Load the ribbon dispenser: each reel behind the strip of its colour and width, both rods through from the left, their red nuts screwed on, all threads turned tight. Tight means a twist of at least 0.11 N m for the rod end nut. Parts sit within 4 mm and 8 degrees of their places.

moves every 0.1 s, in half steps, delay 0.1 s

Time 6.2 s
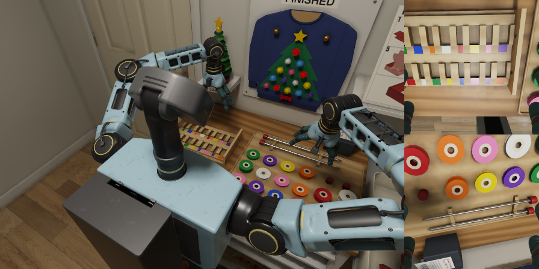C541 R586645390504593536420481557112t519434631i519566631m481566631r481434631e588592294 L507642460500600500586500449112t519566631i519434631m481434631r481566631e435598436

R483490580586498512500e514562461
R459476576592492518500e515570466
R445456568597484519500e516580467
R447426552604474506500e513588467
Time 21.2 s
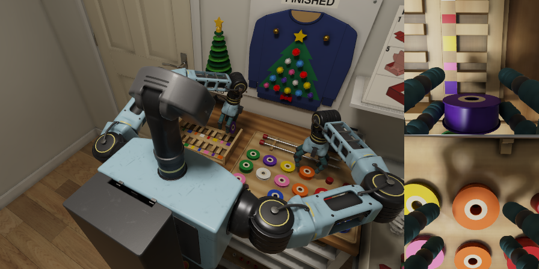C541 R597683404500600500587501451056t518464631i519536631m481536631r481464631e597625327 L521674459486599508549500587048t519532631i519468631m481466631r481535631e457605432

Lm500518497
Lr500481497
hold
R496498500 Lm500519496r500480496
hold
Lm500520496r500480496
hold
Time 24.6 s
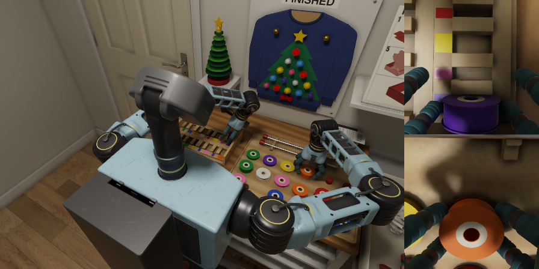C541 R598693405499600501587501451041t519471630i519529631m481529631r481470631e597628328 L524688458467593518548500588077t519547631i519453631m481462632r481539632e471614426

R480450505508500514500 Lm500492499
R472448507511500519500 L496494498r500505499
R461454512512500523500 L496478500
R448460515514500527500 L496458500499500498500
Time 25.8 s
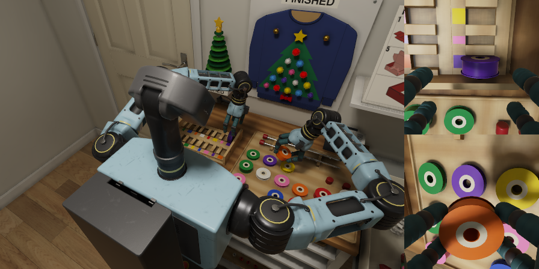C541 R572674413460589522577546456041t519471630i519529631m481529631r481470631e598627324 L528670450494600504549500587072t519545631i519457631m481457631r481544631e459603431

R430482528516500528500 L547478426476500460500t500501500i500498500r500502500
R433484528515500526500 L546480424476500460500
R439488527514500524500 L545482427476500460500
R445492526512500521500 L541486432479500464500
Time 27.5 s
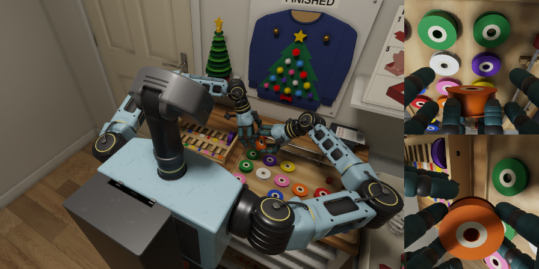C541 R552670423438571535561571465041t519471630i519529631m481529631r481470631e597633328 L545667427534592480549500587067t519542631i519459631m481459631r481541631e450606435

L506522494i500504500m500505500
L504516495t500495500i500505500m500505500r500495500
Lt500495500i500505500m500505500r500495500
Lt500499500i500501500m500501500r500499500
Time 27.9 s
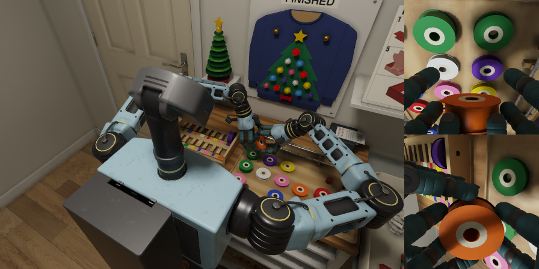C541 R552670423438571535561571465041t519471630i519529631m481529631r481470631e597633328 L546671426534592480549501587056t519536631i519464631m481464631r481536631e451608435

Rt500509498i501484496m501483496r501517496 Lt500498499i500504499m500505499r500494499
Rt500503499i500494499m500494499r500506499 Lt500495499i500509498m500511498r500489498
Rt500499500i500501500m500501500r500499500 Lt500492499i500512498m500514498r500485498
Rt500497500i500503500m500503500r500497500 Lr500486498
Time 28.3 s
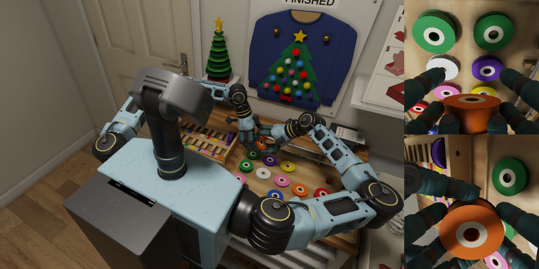C541 R552670423438571535561571465043t519471630i519530631m481530631r481470631e597633328 L546671426534592481549500587045t519531630i519470630m481466631r481535631e452608435

Rt500495500i500505500m500505500r500495500 Lt500502501i500496501m500502500r500497500
Rt500491501i500509500m500508500r500491500 Lm500503500r500496500
Rt500493501m500508500r500493500
Ri500505500m500504500r500496500 Lm500505500r500494500
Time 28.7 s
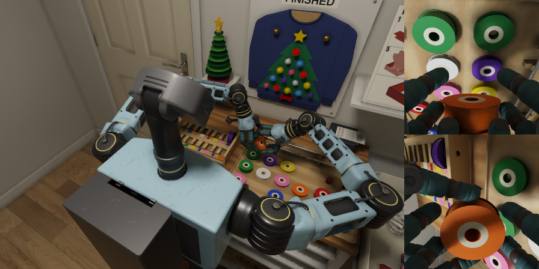C541 R552669423438571535561571465056t519463631i519536631m481536631r481463631e597633328 L546671426534592480549500587044t519531631i519471631m481465631r481536631e452608435

Li500498500
Lm500506500r500493500
R501496497i500499500m500499500r500501500 Lm500507499
R511484491t500505500i500493500m500493500r500507500 Lm500508499r500493499
R521470485t500503500i500497500m500497500r500503500 Lr500492499
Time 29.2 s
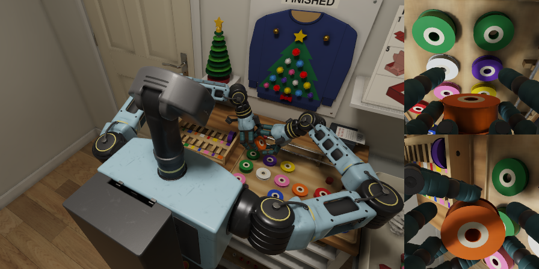C541 R552669423438571535561571465061t519461631i519539631m481539631r481462631e597633328 L546671426534592481549500587047t519532631i519468631m481465631r481535632e452608435

R531462477t500506499i500491499m500491499r500509499 Lm500509499
R533464473499498498500t499500500i500501500m500501500r500499500 L495498499r500491499
R530478473499488491500t500499500 L483498503503500505500m500510499
R523494472499478479500 L468496509506500510500m500511499r500490499
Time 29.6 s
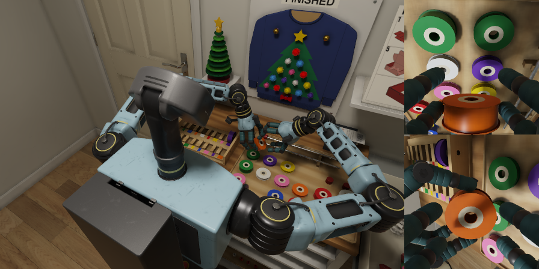C541 R558664419439571535562570465052t519466631i519534631m481533631r481467631e598631325 L546671426534592481549500587047t519532631i519468631m481465631r481535632e452608435

R518510468499468470500t500499500 L449496516511500519500r500490498
R515522463498462466500 L432496522514500524500m500511498r500489498
R514528461499458463500 L416494527518500531500m500512498
R513530460498458462500 L407494527519500535500r500488498
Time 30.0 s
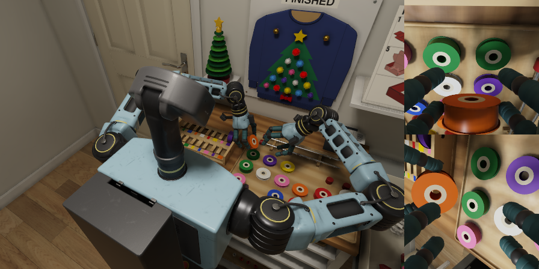C541 R561666414446580524578559478055t519464631i519536631m481536631r481464631e598629324 L537671429524596487549500587047t519532631i519468631m481465631r481535631e449605435

R515532459497458460500 L402494530521500539500m500513498e480460491
R515532459497456460500 L403494532521500539500r500487498
R514532461498456462500 L411502530520500537500m500514498
R513532462498456462500 L424512524518500534500r500486498
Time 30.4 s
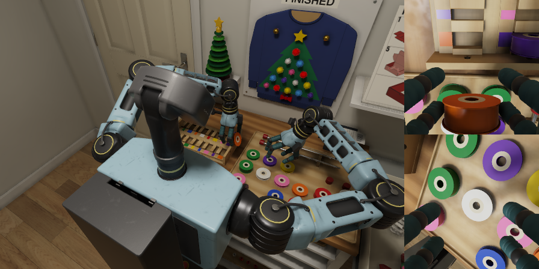C541 R565672407461591511592539500056t519464631i519536631m481536631r481464631e598628325 L521670435503600498549500587047t519532631i519468631m481465631r481535631e445599434

R514534464498458462500e500488504 L442522520515500529500m500515498
R515536466498458462500 L458526516512500521500r500485497
R515536466498460462500 L476520510508500514500m500515497
R514536468499460463500 Lm500516497r500484497
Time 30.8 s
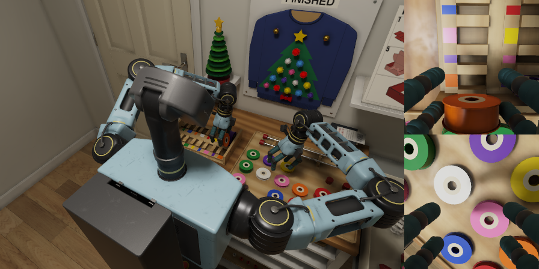C541 R568678401481598503596518523056t519464631i519536631m481536631r481464631e598627325 L512674438488599506549500587047t519532631i519468631m481466631r481535631e444597433

R510534473499466468500 Lr500484497
R507528480499472475500 Lm500517497r500483497
R505518488
hold
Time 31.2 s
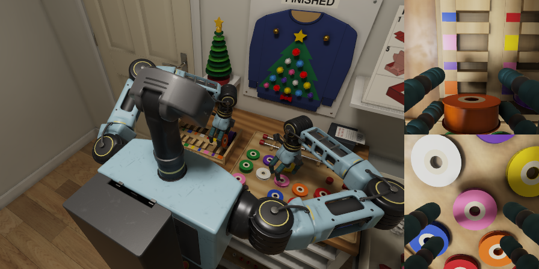C541 R570684396498600501591502541056t519464631i519536631m481536631r481464631e598627324 L511675439486599508549500587047t519532631i519468631m481466631r481534631e445597433

Lm500518496r500482496
hold
Lm500519496r500481496
hold
R497506499 L499506498m500520496
R500522500 L499518498r500480496
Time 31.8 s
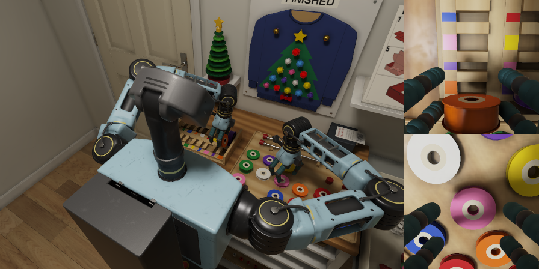C541 R571685396499600500590500543056t519464631i519536631m481536631r481464631e598627324 L511675439486599508549500587047t519532631i519468631m481466631r481534631e445597433

R500536500 L499530498500498500500
R500542500 L499536498m500521495r500479496
R500542500t500505500i500495500m500495500r500505500 L497534499
R499540498 L497528499
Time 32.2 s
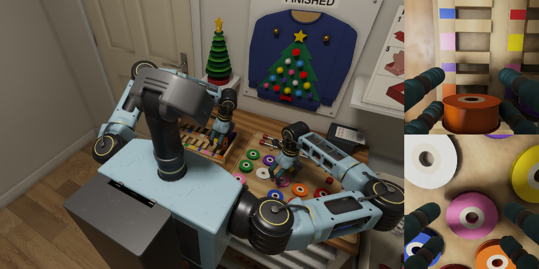C541 R571690396499600500590501543055t519464631i519536631m481536631r481464631e598629325 L511680439486599508548500588047t519532631i519468631m481466631r481534631e446599434

R497530499t500505500i500495500m500495500r500505500 L497522499500500500500m500522495r500478496e510506501
R497518499t500504500i500495500m500495500r500505500 L497514499
Rt500502500 L496508500r500477495
Rt500507499i500488498m500488498r500512498 L492506502m500523495
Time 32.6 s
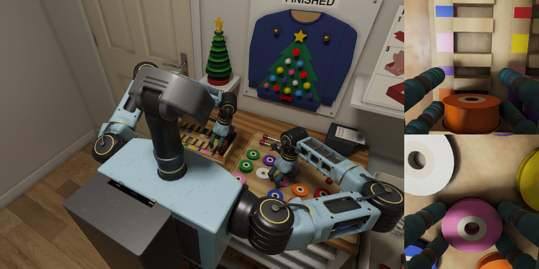C541 R571695396499600500590501543045t519470631i519531631m481531631r481469631e598630325 L511683439485599508548500588047t519532631i519468631m481466631r481534631e448600434

Rt500513497i500480495m500480495r500520495 L492504502501500502500
Rt500515496i500477493m500477493r500523493 L496506500504500507500r500476495
R499488498i500479494 L502508496508500514500m500524494
R499470498t500512497i500480495m500480495r500520495 L509510492512500521500r500475494
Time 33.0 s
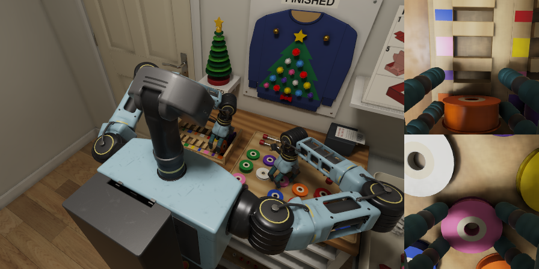C541 R571695396499600500590500543041t519472630i519529631m481529631r481471631e598630325 L510685439483598509548500588047t519532631i519468631m481466631r481534631e448601434

R498450504500508507500i500482495m500481495r500519495 L513512490514500524500t500513500i500488500m500512498r500488498
R494438510501520518500t499511497m500482495r500518495 L513512490515500526500t500515500i500485500m500507499r500493499
R489438521500530528500t499510498i500483496 L507512491512500521500m500505500r500495500
R484442533502536534500m500483496r500517496 Lm500503500r500497500
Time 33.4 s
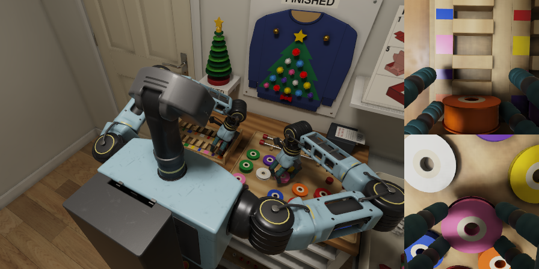C541 R570688397494600501593506537041t519472630i519529631m481529631r481471631e598629325 L512687438470594516548500588070t519544631i519458631m481465631r481535631e458602431

R479450543501540537500 L499504498t500502500m500501500r500499500
R475456552501542537500 Lm500498500r500501500
R470460560501542537500 L497500499m500496500r500503500
R470460562501542537500 Lm500495500r500505500
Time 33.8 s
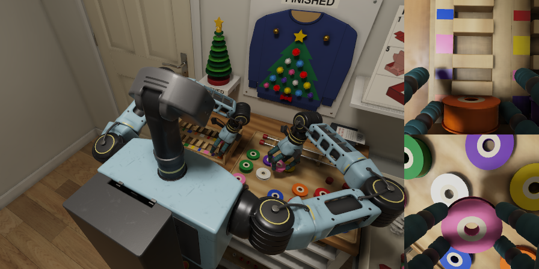C541 R567679405473596505596526515041t519472630i519529631m481529631r481471631e597628327 L512687438467592518548500588077t519547631i519453631m481463631r481536631e462603429

R467462562502542538500 Lm500493500r500508500
R463464559502542538500 Lm500492500r500509500
R458470555502542538500 L497488499
R452474552503542536500 L497468499
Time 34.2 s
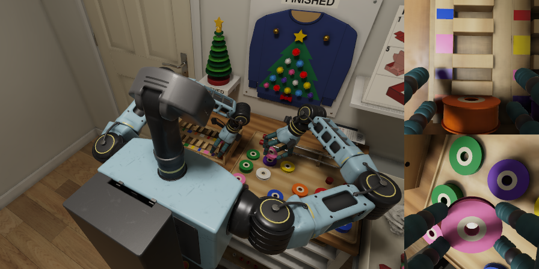C541 R560672417453587515587549489041t519472630i519529631m481529631r481471631e596630333 L512687438467592518548500588077t519547631i519453631m481455631r481545632e461603429

R446480546503542536500 L497450499498500497500
R440486540503540536500 L497442499493500488500
R442490532502536531500e498514501 L499442498487500478500
R450492525502530527500e498512501 L506440499482500469500
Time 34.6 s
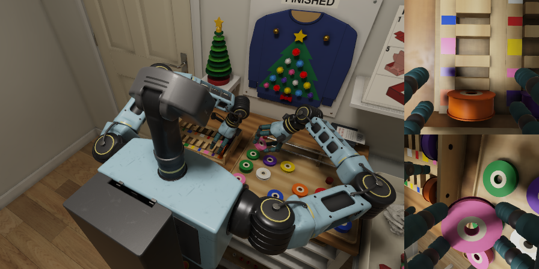C541 R552670424443577527572563473041t519472630i519529631m481529631r481471631e595632333 L513680438470594516548500588077t519547631i519453631m481454631r481546632e459600429

R464494517501520518500e499508498 L514444496479500464500t500498500i500504500m500503500r500497500
R477498509502510511500e498508501 L529450494479500461500t500494500i500510500m500509500r500491500
Re499500503 L542460489479500461500t500498500i500503500m500502500r500498500
R496500500501502502500 L554470489478500459500i500498500m500499500r500501500
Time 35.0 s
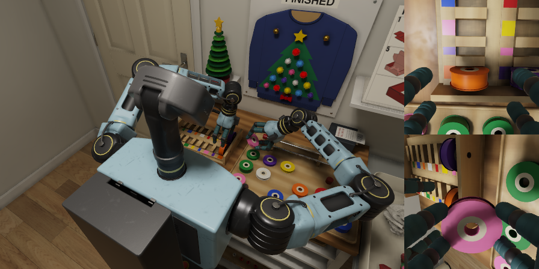C541 R546669427438571534562570465041t519472630i519529631m481529631r481471631e595633333 L516671437491599505548500588069t519543631i519459631m481458631r481542632e448596432

R499498498 L560476488478500459500t500502500
L564478486478500459500
L562478484478500459500
L559480486479500461500
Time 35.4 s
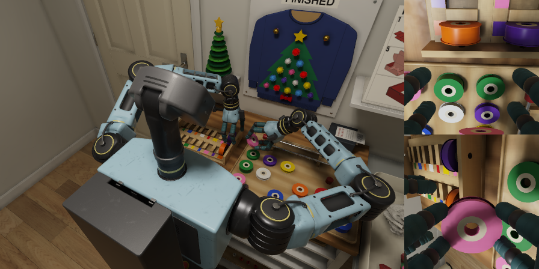C541 R546669427438571535561571465041t519472630i519529631m481529631r481471631e595633333 L528667434513599492549500587073t519545631i519455631m481456631r481544632e444599434

L551484488482500466500
L541488490486500473500
L528492493491500482500
L514494496494500490500
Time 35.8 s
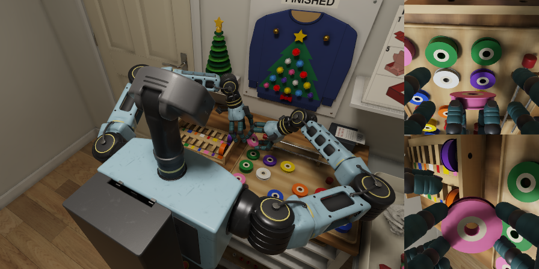C541 R546669427438571535561571465041t519472630i519529631m481529631r481471631e595633333 L537664432532593482549500587074t519545631i519455631m481456631r481544632e443604437

hold
L499498498
hold
hold
L501512495t500495500i500505500m500504500r500496500
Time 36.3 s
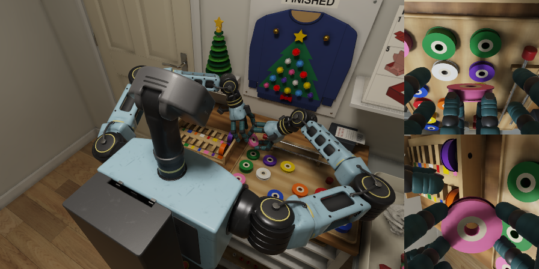C541 R546669427438571535561571465041t519472630i519529631m481529631r481471631e595633333 L538664432534592481549500587074t519545631i519455631m481456631r481544632e443605437

L505524492501500497500
L508532490
L508532490t500497500i500505500m500505500r500496500
L508530490t500496500i500505500
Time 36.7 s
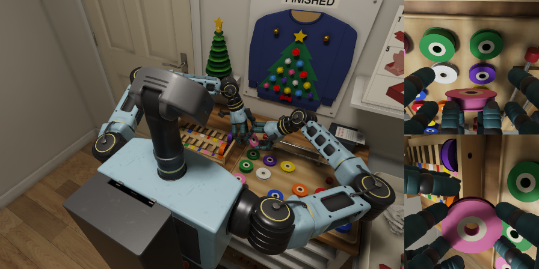C541 R546669427438571535561571465041t519472630i519529631m481529631r481471631e595633333 L539667431535592481549500587065t519540631i519459631m481459631r481541632e444606437

L508526493t500495500i500505500m500504500r500496500
L504516495t500495500i500505500m500505500r500496500
L501508497t500495500i500505500m500505500r500496500
Lm500505500r500495500
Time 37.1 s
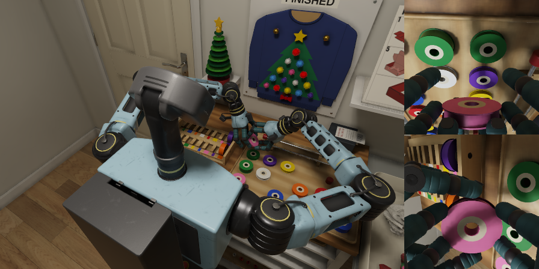C541 R546669427438571535561571465041t519472630i519529631m481529631r481471631e595633333 L541672430535592481549500587054t519535631i519465631m481464632r481537632e446608437

Rt500508499i500487497m500486497r500513497 Lt500499500i500502500m500502500r500498500
Rt500503499i500496499m500495499r500505499 Lt500497499i500506499m500507499r500493499
Rt500499500i500501500m500501500r500499500 Lt500493499i500511498m500512498r500488498
Rt500497500i500503500m500503500r500497500 Lt500492498i500512497m500514497r500486497
Rt500495500i500505500m500505500r500495500 Lt500502501i500496501m500503500r500496500
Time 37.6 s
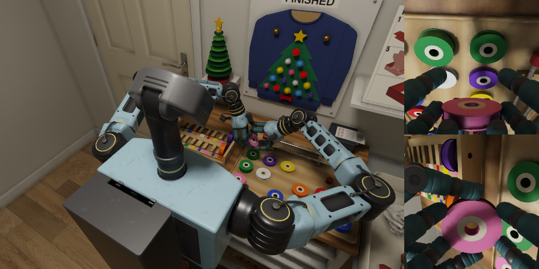C541 R546669427438571535561571465043t519471630i519530631m481530631r481470631e595633333 L541672430535592481549500587042t519530631i519472630m481465631r481535631e446608437

Rt500490500i500509500m500509500r500491500 Lt500505501m500503500r500496500
Rr500492500 Lm500504500r500495500
Rt500495500i500505500m500505500r500495500
Rt500499500m500501500 Lt500501500m500506499r500493499
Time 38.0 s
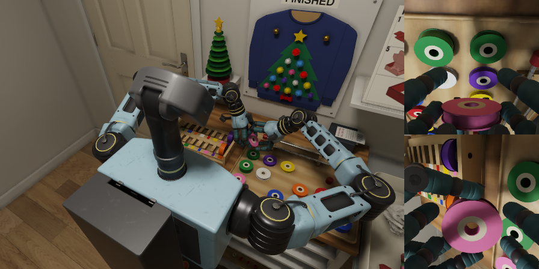C541 R546669427438571535561571465059t519462631i519537631m481538631r481463631e595633333 L541672430535592481549500587046t519531631i519469631m481465631r481535631e446608437

Lm500507499
R501496497t500501500i500499500r500501500 Lr500492499
R509486492t500505500i500492500m500493500r500507500 Lm500508499
R520474486t500503500i500497500m500497500r500503500 Lr500492499
R529466483t500506500i500491499m500491499r500509499 Lm500509499r500491499
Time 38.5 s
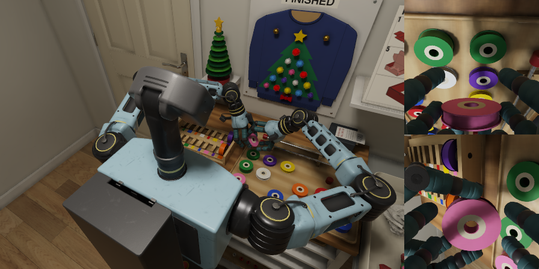C541 R547668427438571535561571465056t519463631i519536631m481536631r481464631e595633333 L541672430535592481549500587048t519532631i519468631m481465631r481535631e446608437

R533464481499500498500t500500501i500501500m500501500r500499500 L497500499
R530476484495500491500 L488498512502500503500m500510499r500490499
R524494490491500485500t500498500 L476498526504500507500r500489499
R517516497485498474500 L461496544505500513500m500511499
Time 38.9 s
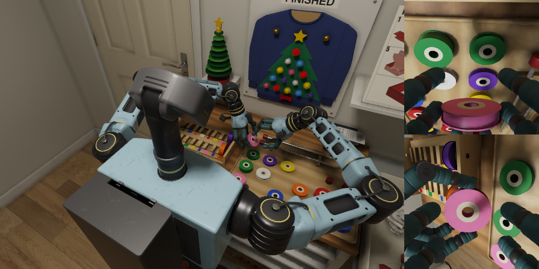C541 R553663424440573534563569464054t519464631i519535631m481535631r481465631e596631330 L540672431534592481549500587048t519532631i519468631m481465631r481535631e446608437

R514530501482500466500 L448498561509500518500e490488499
R514540503480500463500 L437498575512500521500m500512498r500488498
R515542502479500461500 L432496585514500524500m500513498
R515542502479500461500 L427496588515500526500r500487498
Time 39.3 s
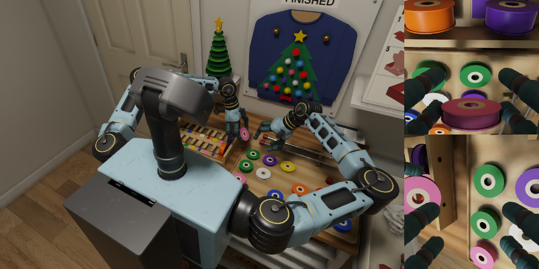C541 R556669424454585525574552458055t519464631i519536631m481536631r481464631e595628334 L531672442525596486549500587048t519532631i519468631m481465631r481534631e443607437

R517544501478500459500 L425496589515500526500m500513498
R519544500478500459500 L429502584515500526500m500514498
R519542500478500459500 L436510573514500524500r500486498
R520540498479500461500 L450522553512500521500m500515498
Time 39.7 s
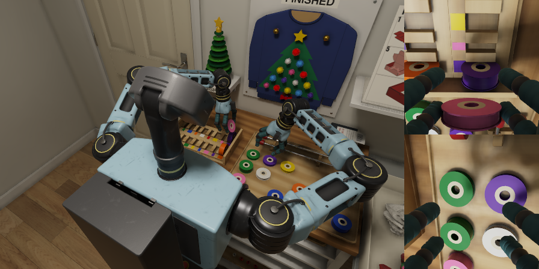C541 R560677424475596514584528453055t519464631i519536631m481536631r481464631e593625341 L519672457510599494549500587048t519532631i519468631m481465631r481534631e441605437

R520538498480500463500 L462528534509500515500r500485497
R519532496483500468500 L475522517506500510500m500516497
R514526496487500475500 Lr500484497
Lm500517497
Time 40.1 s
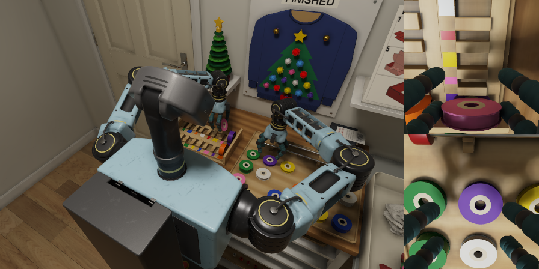C541 R564683424495600503587506451055t519464631i519536631m481536631r481464631e589624348 L513676463502600499549500587048t519532631i519468631m481466631r481534631e441606438

R502508496498500492500 Lr500484497
Lr500483497
Lm500518497
hold
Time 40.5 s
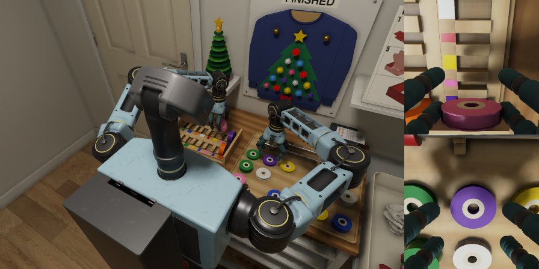C541 R565685424500600500587500451055t519464631i519536631m481536631r481464631e587623350 L513676463501600499549500587048t519532631i519468631m481466631r481534631e441606438

R499498498 Lm500519496r500482496
hold
Lr500481496
R501498497 Lm500520496
hold
Lr500480496
Lm500521496
hold
Lm500522495r500479496
hold
R499508498 L499508498r500479495
